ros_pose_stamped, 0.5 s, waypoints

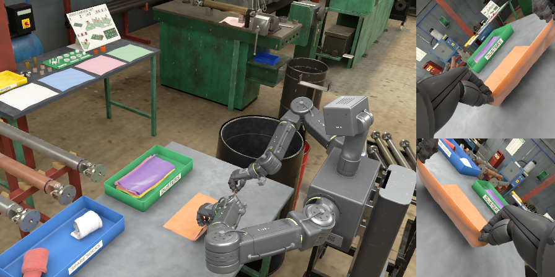R 458 -62 930, 15 5 -99, 95 25 15, 0, tips 11 32 105, 14 43 105, 4 45 106, -10 38 102, -23 40 92. L 458 161 929, 15 -4 -99, -95 26 -16, 0, tips 12 -32 106, 17 -43 106, 4 -42 105, -11 -39 102, -23 -40 92. Base. Camera -75 1180 2010, 40 -75 -53, -86 -51 6
right_pose: {position: {x: 0.4581, y: -0.0618, z: 0.9300}, orientation: {x: 0.607, y: 0.791, z: 0.063, w: 0.044}}
right_gripper: {position: 0.0000}
right_thumb: {thumb_x: 0.0112, thumb_y: 0.0317, thumb_z: 0.1054}
right_index: {index_x: 0.0143, index_y: 0.0426, index_z: 0.1053}
right_middle: {middle_x: 0.0035, middle_y: 0.0446, middle_z: 0.1062}
right_ring: {ring_x: -0.0105, ring_y: 0.0380, ring_z: 0.1024}
right_little: {little_x: -0.0231, little_y: 0.0397, little_z: 0.0918}
left_pose: {position: {x: 0.4580, y: 0.1615, z: 0.9293}, orientation: {x: -0.606, y: 0.791, z: -0.061, w: 0.049}}
left_gripper: {position: 0.0000}
left_thumb: {thumb_x: 0.0123, thumb_y: -0.0316, thumb_z: 0.1057}
left_index: {index_x: 0.0166, index_y: -0.0428, index_z: 0.1056}
left_middle: {middle_x: 0.0037, middle_y: -0.0421, middle_z: 0.1051}
left_ring: {ring_x: -0.0107, ring_y: -0.0385, ring_z: 0.1017}
left_little: {little_x: -0.0234, little_y: -0.0402, little_z: 0.0920}
base: {forward: 0.0000, left: 0.0000, turn_left: 0.000}

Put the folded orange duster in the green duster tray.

right_pose: {position: {x: 0.5631, y: -0.0931, z: 1.0813}, orientation: {x: 0.598, y: 0.781, z: 0.141, w: 0.112}}
right_thumb: {thumb_x: 0.0149, thumb_y: 0.0534, thumb_z: 0.0967}
right_index: {index_x: 0.0161, index_y: 0.0301, index_z: 0.1006}
right_middle: {middle_x: 0.0038, middle_y: 0.0387, middle_z: 0.1034}
right_ring: {ring_x: -0.0105, ring_y: 0.0379, ring_z: 0.1024}
left_pose: {position: {x: 0.5636, y: 0.1292, z: 1.0805}, orientation: {x: -0.599, y: 0.780, z: -0.145, w: 0.110}}
left_thumb: {thumb_x: 0.0149, thumb_y: -0.0538, thumb_z: 0.0970}
left_index: {index_x: 0.0163, index_y: -0.0307, index_z: 0.1010}
left_middle: {middle_x: 0.0040, middle_y: -0.0375, middle_z: 0.1028}
left_little: {little_x: -0.0233, little_y: -0.0401, little_z: 0.0919}
